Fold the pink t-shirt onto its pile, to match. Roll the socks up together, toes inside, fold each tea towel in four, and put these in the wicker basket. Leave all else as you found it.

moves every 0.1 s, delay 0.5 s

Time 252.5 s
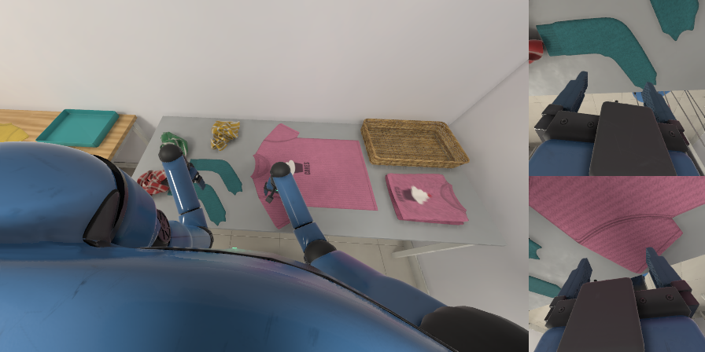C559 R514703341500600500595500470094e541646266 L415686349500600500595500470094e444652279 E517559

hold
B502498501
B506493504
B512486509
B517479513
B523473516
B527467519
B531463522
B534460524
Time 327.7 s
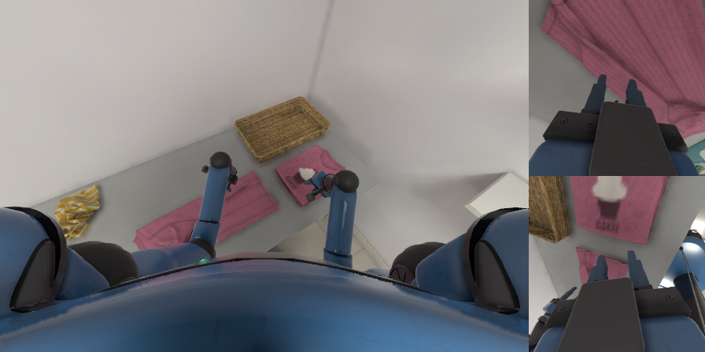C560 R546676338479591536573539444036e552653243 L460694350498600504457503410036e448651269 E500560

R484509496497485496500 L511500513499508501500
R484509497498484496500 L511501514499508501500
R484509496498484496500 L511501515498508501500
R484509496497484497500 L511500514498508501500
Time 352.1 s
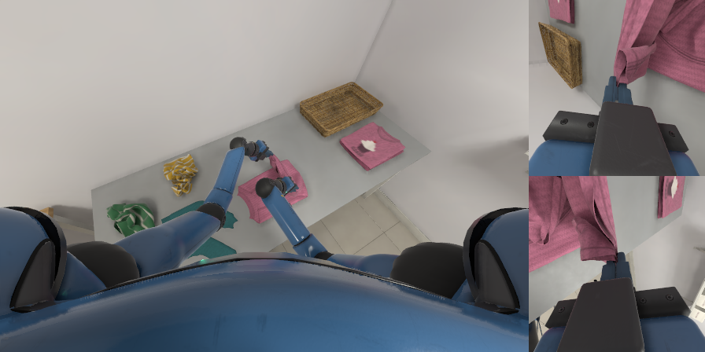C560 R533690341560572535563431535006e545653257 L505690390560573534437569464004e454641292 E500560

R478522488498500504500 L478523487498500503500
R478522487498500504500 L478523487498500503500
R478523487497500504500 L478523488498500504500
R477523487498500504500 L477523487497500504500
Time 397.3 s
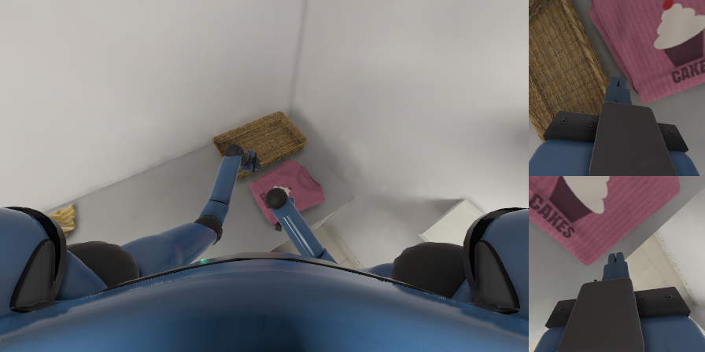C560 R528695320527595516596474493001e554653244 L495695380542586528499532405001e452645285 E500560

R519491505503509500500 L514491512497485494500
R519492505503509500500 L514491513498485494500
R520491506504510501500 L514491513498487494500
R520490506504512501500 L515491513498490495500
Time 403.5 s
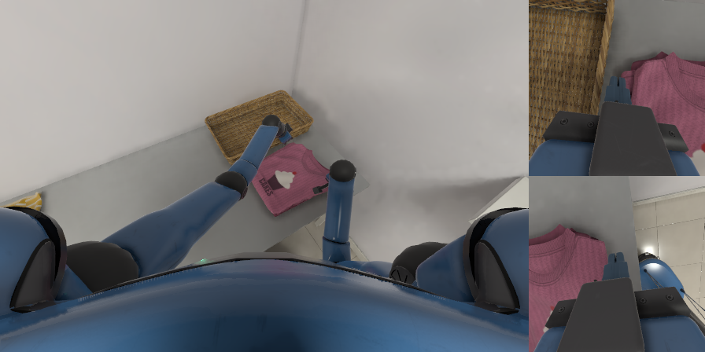C560 R577675334529594517550500413001e553653252 L531675408543580541549518415001e473621311 E500560

R500505500 L498505502501500501500
R500504500 L498505501
R499504500 L498505501501500501500
R499505500 L498505502
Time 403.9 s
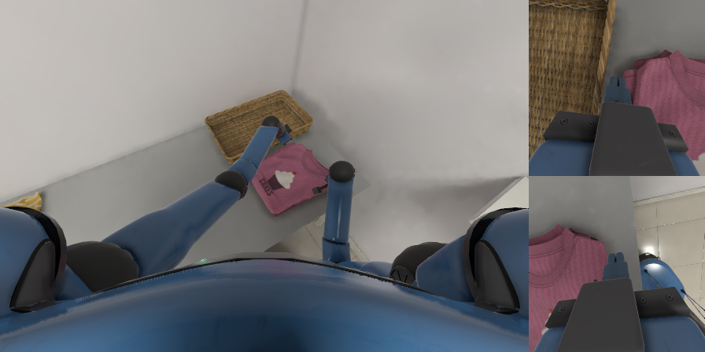C560 R577677334529594517550500413001e553653251 L531677409542580542549520415001e473620312 E500560

R500505500 L499505502501500500500
R500505500 L499505501
R500505500 L500505500
R500505500 L500505500
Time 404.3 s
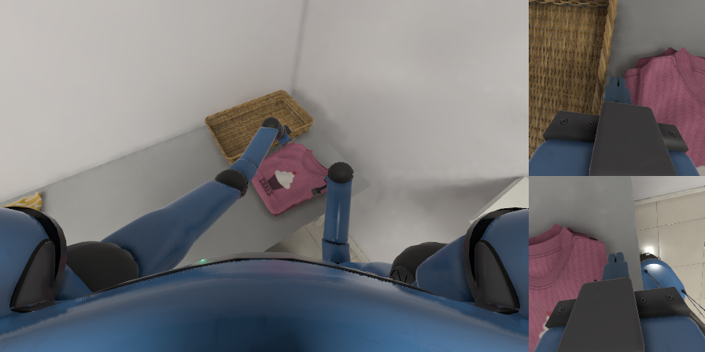C560 R577679334529594517550500413001e553653250 L530679410541580543548521415001e474620312 E500560

R500505500 L500505500
R500506500 L500505500
R500506500 L500505500
R500505500 L500506500
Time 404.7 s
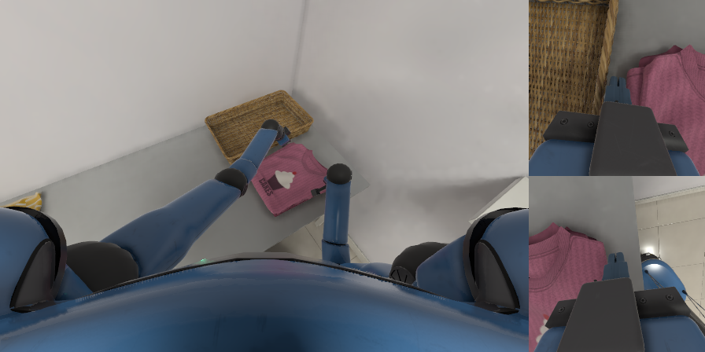C560 R577682334529594517550500413001e553653250 L530682410541580544548522415001e474619313 E500560

R499505500 L500505500
R499505500 L500505499
R500504500 L499504500
L499502500
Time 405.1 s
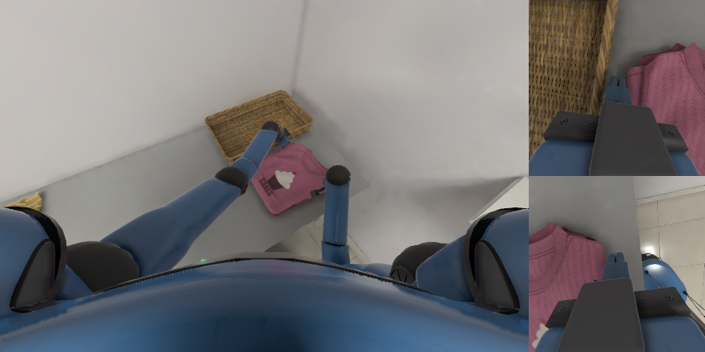C560 R577684334529594517550500413001e552653249 L530684411541580544548522415001e474618314 E500560

R500501499 L500500500
hold
hold
R500499501 L500500499
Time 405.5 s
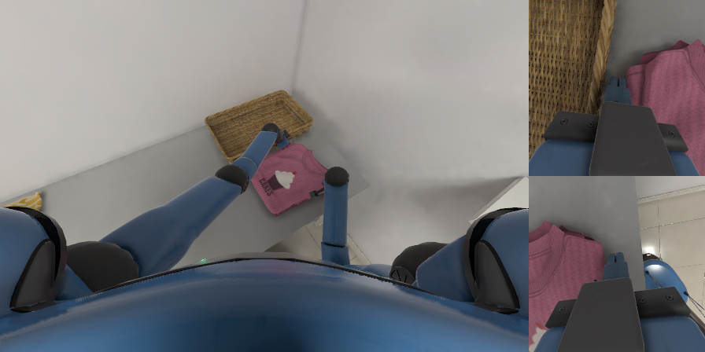C560 R577686335529594517550500413001e552653248 L530686411541580544548522415001e474617315 E500560

R499499503 L501499497
R497499504 L503499496
R497499504 L503499495
R497499505 L503499495
R497499505 L503499495
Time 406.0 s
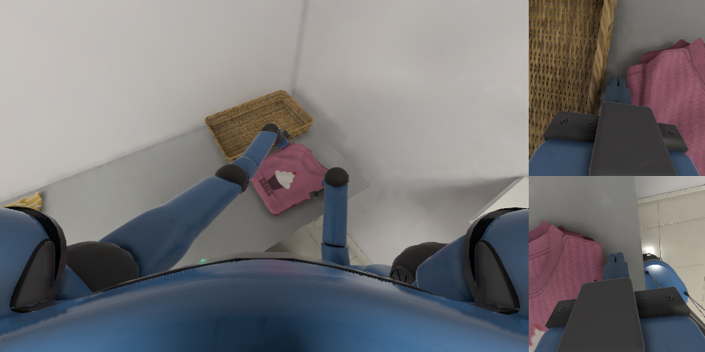C560 R577687334529594517550500413001e552653248 L530686411541580544548522415001e474617315 E500560

R497498505 L503499495501499501500
R497499505 L503500495
R497499504 L503499496500500500500
R497499504 L502499496
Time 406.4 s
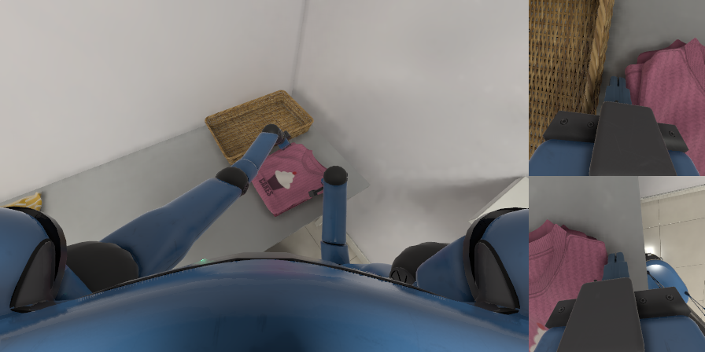C560 R576686337529594517550500413001e552653250 L531686409541580544548522415001e474619312 E500560

R497499505 L502499495
R498499505 L503499495
R498499504 L503499496
L502500497
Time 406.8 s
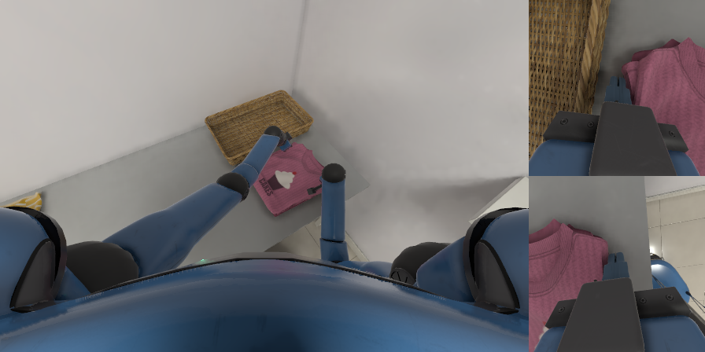C560 R575686338529594517550500413001e553653252 L532686407540580545549523416001e475622310 E500560

hold
R500499500500500500500
hold
hold
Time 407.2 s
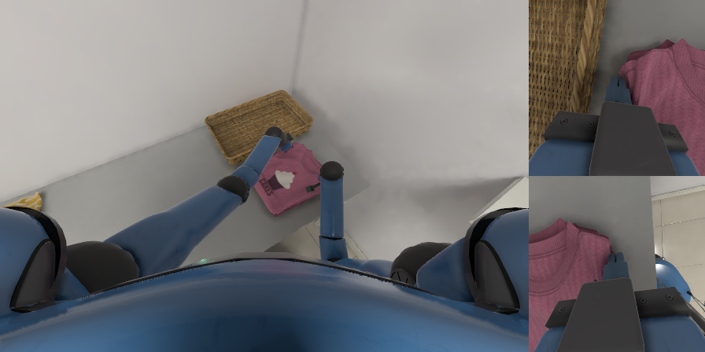C560 R574686341529594517550500413001e553653254 L533685405540580545549523416001e475624308 E500560

R500498499 L500499499
R501496498 L500497499
R502493496 L499494500
R503490494 L499490502
R503487494 L498486502500501499500
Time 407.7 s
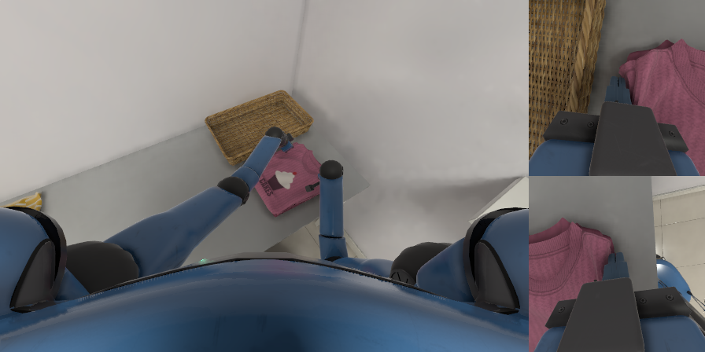C560 R573685341530594517550500413001e553653254 L533685405540580545549523416001e475624308 E500560

R502485494 L498484500
R501484495 L498484498
R501484496 L498483497
R500486497 L498485497
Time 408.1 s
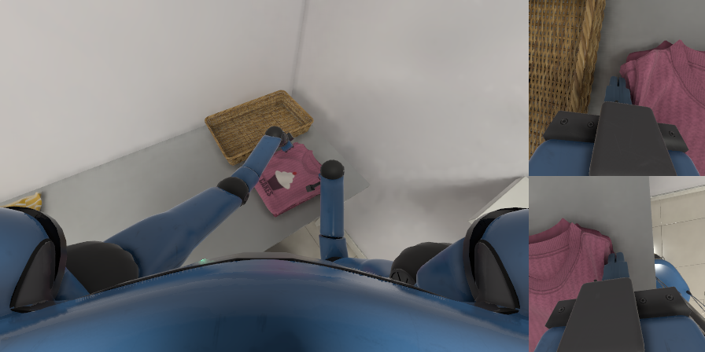C560 R574682339529594517550500413001e553653254 L533683405540580545549523416001e474624308 E500560

R499488497 L499488497
R499491498 L499492497
R499495499 L500494498
R500498500 L500497499
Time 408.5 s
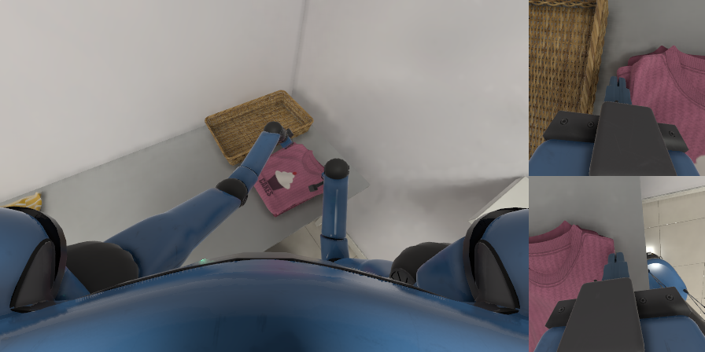C560 R575676337529594517550500413001e553653254 L532676405541580544548522415001e473626307 E500560

hold
hold
L500499500
R500499500
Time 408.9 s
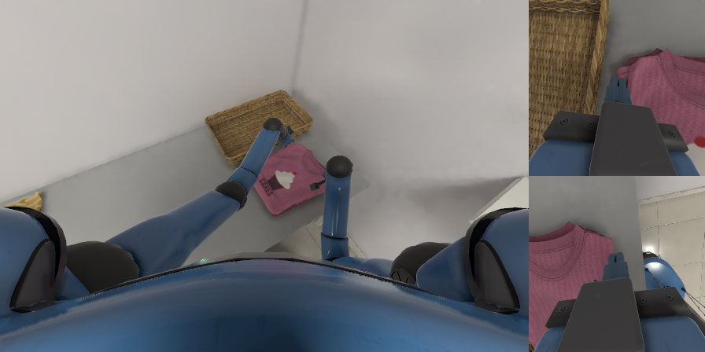C560 R574672336529594517550500413001e553653255 L532672403541580544548522415001e473627306 E500560

R499495500e500496500 L500495500e500496500
R500489500e500489500 L500489500e500489500
R500482500e500482500 L500482500e500482500
R500477499e500479501 L500477499e500479500
R500473499e500479503 L500472499e500479500
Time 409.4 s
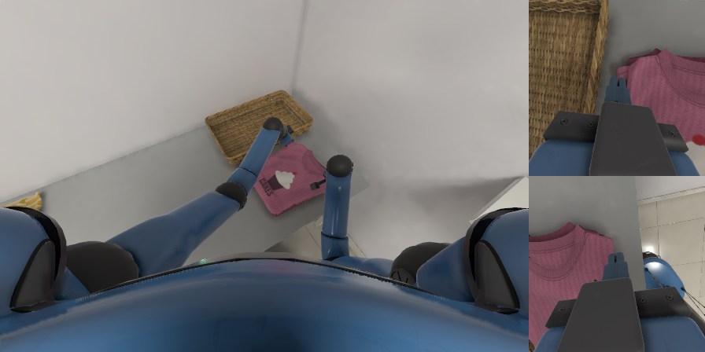C560 R575672336529594517550500413001e553653255 L532671403541580544548522415001e472627305 E500560

R500475499e500480502 L500475499e500480500
R500479500e500480500 L500479500e500480500
R500481500e500480499 L500481500e500479500
R500480500e500479500 L500480500e500479500
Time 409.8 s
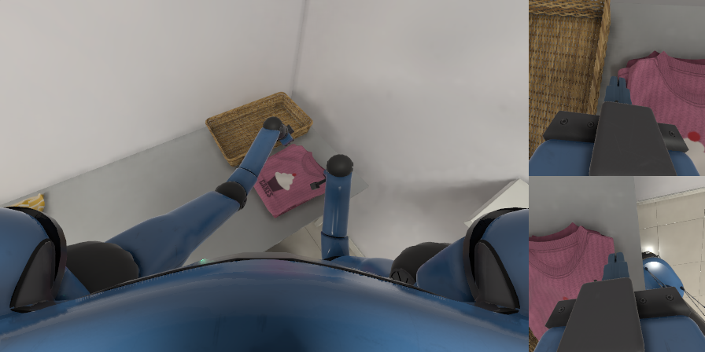C560 R574671336529594517550500413001e553652256 L532671403541580544548522415001e472626305 E500560

R500480500e500479500 L500479500e500479500
R500480500e500480499 L500480500e500479500
R500480499e500480499 L500480500e500480500
R499482499e500480499 L500482499e500480500
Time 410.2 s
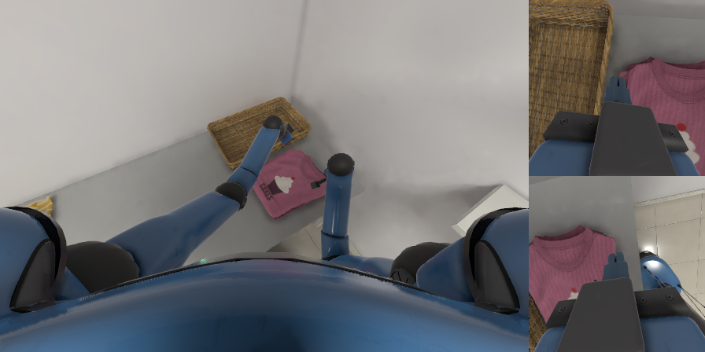C560 R575670336529594517550500413001e553652256 L532669403541580544548522415001e473626306 E500560

R500487500e500480497 L500486499e500480500
R500493500
hold
L499500500
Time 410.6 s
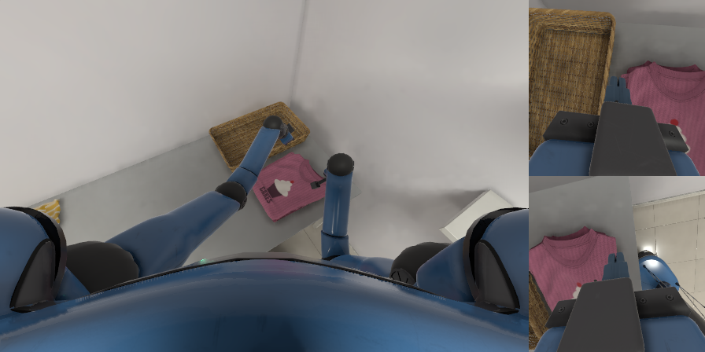C560 R575670336529594517550500413001e553653256 L532670403541580544548522415001e473627306 E500560

hold
hold
R499499501500499499500 L495499497499499500500
R499499503500498499500 L489500494499498501500
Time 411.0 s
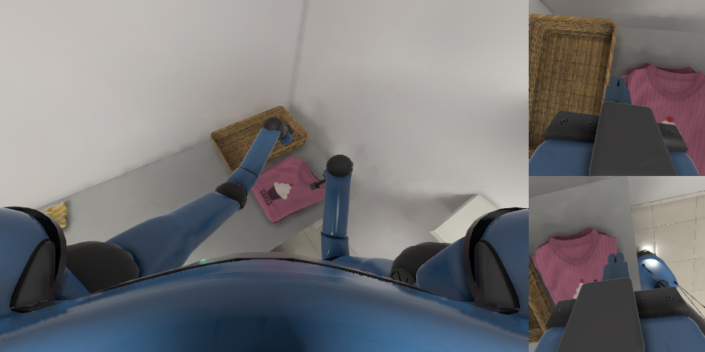C560 R574672336529594517550500413001e553653256 L532672403541580544548522415001e473627306 E500560

R498500506501497500500 L480502490498497502500
R497500509501495500500 L473503486497496502500
R496501511500493500500 L467503483497495502500
R495502513501493500500 L462504481496495503500
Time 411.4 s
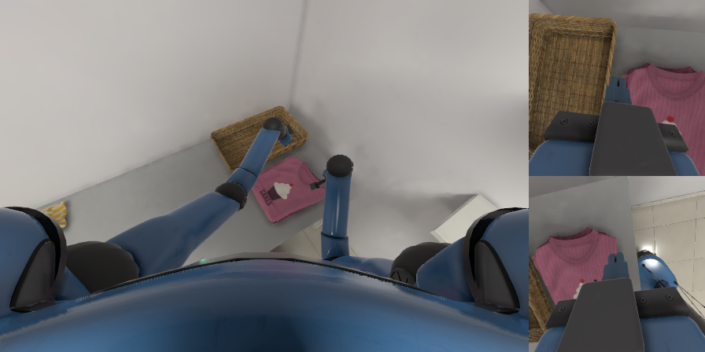C560 R574672336530594517550500414001e553653255 L531671403541580544549522415001e472628305 E500560

R495502515501493500500 L460504479495494504500
R494503516501492500500 L459504478495494504500
R494505517501491500500 L459504478495494503500
R493505517501492500500 L460505478495493503500
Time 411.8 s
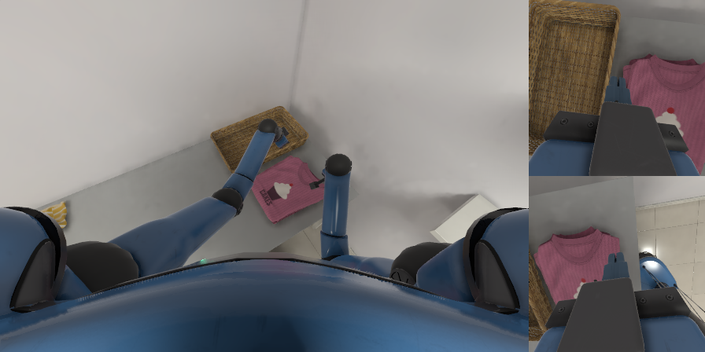C560 R573672340529594520556500417001e553653257 L519672397536583543553520418001e467634299 E500560

R493505518502492500500 L460505478495493504500
R493506519501491500500 L460505478495494504500
R492507520501491500500 L460504477495493504500
R491508521502491500500 L460505477495493504500
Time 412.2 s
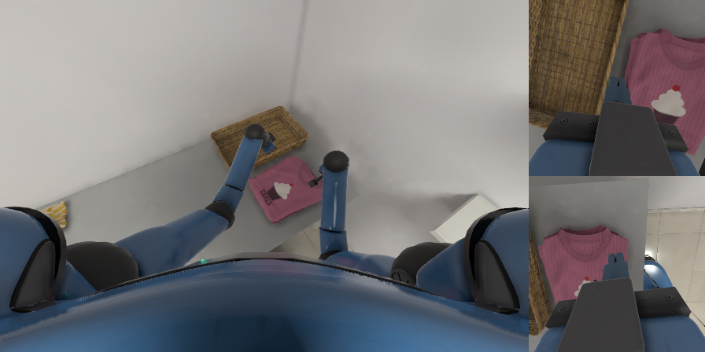C560 R571674347526593524566501425001e553652261 L502674388528587540559517421001e459641291 E500560

R491509522501490500500 L460505477495492504500
R490508523501490500500 L460505477494491503500
R490509523501489500500 L464505478494488501500
R490511522501488500500 L467504479495485500500
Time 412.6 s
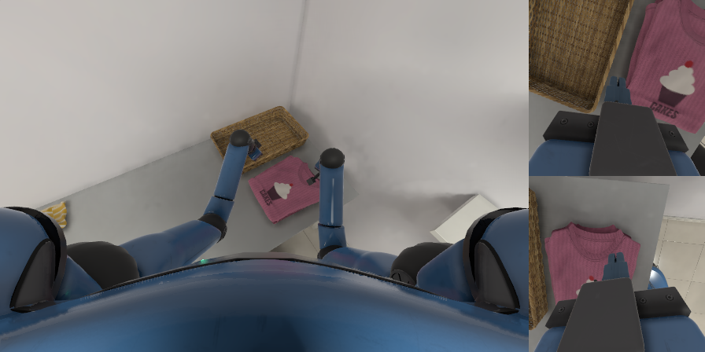C560 R568677356523593529575502434001e553652265 L484676378519591537566516427001e454646283 E500560

R490513522501487499500 L469504479496484499500
R490514523501487499500 L470504479496484498500
R489516524501487499500 L471504479496483498500
R489518524501487499500 L472504479495483499500
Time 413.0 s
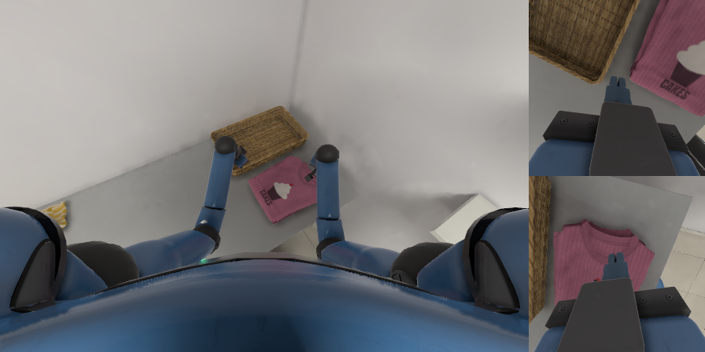C560 R564680365519593533583503445001e552650270 L469678369512594532574513434001e449649275 E500560

R489520525501487500500 L474504479495484499500
R488520526501487500500 L475504479496484499500
R488522526501487499500 L476504478496484498500
R487522525501488499500 L477504479496484498500
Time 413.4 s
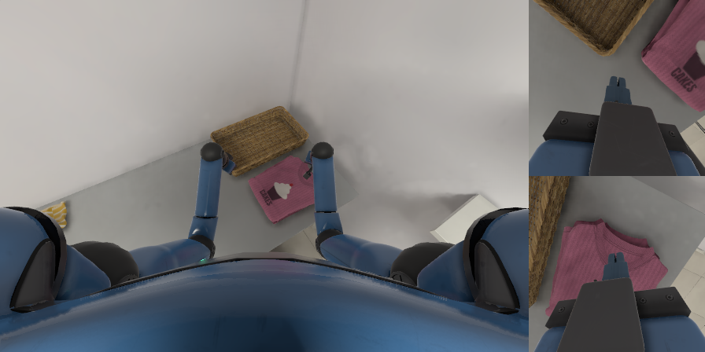C560 R560686375513592537592502462001e552649276 L455680360507596528588508453001e446651268 E500560

R488520523501489499500 L480503482496486499500
R490517520501491500500 L484503484496488499500
R493513514501493500500 L489502488497491499500
R495508509501495500500 L493501493499494500500
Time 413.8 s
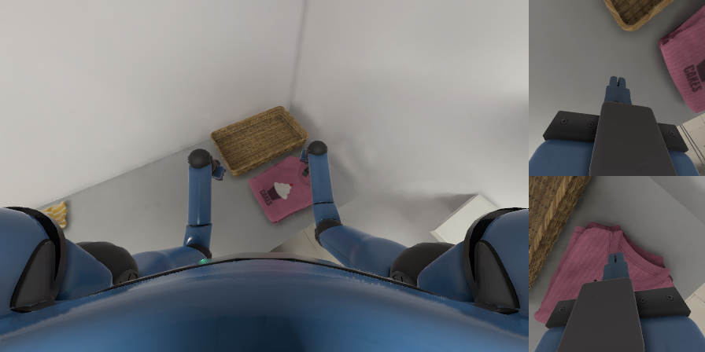C560 R554697388506592540599501483001e552645285 L442682350502597522598502479001e444652261 E500560

R498504505 L497500496
R500501501
hold
hold
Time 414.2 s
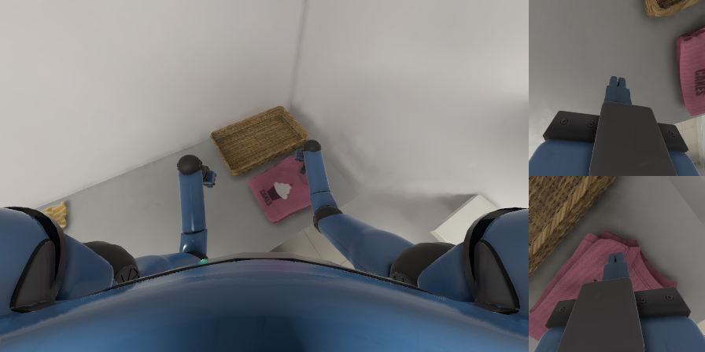C560 R550704396501591541600500496001e551641293 L436683343501598518600500496001e443653258 E500560

R500505500
R501510499499500500500
R501511499
R501510499
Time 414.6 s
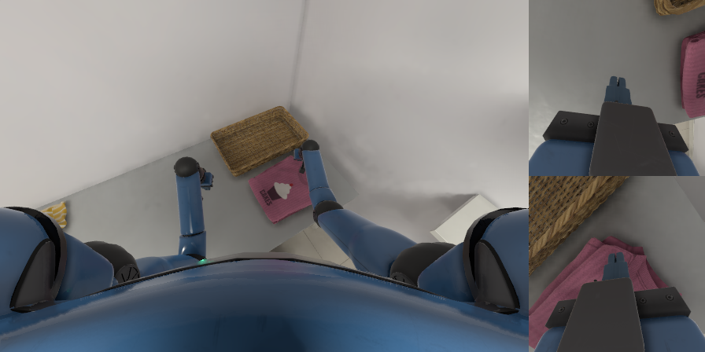C560 R549706398500591541600500499001e551640295 L434683342500598518600500500001e443653257 E500560

hold
R500501500
R500500500
hold
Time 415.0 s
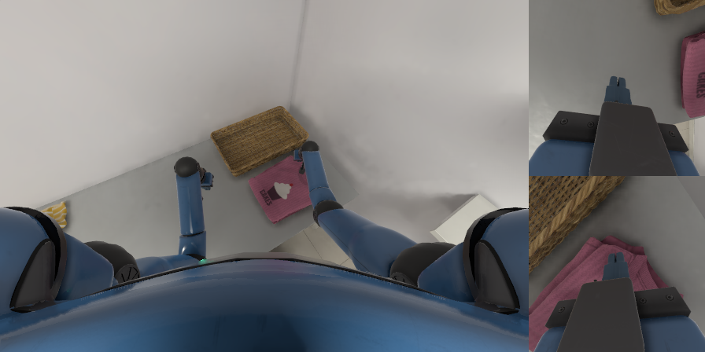C560 R549709398500591541600500499001e551639296 L434683342500598517600500500001e443653257 E500560

hold
hold
hold
R500500500
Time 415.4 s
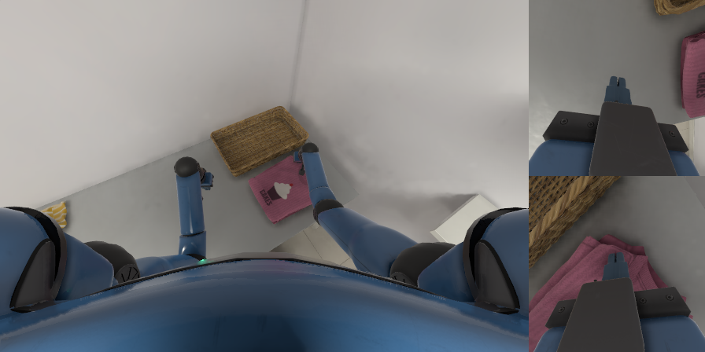C560 R549711398500591541600500499001e551639296 L434683342500598517600500500001e443653257 E500560

hold
hold
R500500500
hold
hold
R500500500
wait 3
R499500501
R498500503
R497499504
R497499505
R498500505
R498500505
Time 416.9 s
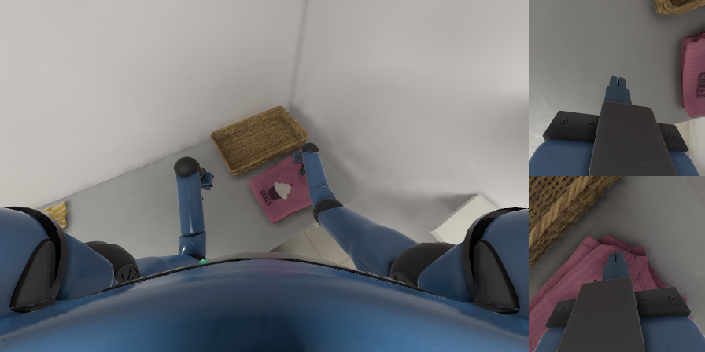C560 R549711398500591541600500499001e551639296 L434683342500598517600500500001e443653257 E500560

R497501504
R498500504
R499500502
hold
